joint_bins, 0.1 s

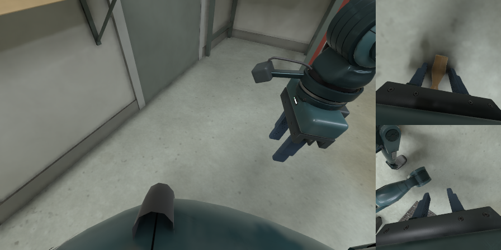R joints 75 63 -51 141 105 -106 7, 279 -213 656, 2 8 -100, 95 -32 -1, 42. L joints -9 31 -52 37 -23 12 47, 132 358 18, 25 -19 -95, -58 -81 1, 53. Torso joints 6. Base. Head -8 48. Camera 107 -11 932, 66 -9 -74, -14 -99 0

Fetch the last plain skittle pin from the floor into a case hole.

128 128 128 128 128 128 128 98 128 128 128 128 128 128 127 106 128 128 128 128 128 128
